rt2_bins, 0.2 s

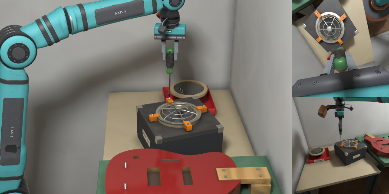R 683 -171 1100, 0 0 -100, -71 70 0, 31. Base. Camera -357 -1456 1814, 52 72 -47, 81 -59 -2

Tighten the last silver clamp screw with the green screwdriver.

0 128 129 128 128 128 211 203 128 128 128
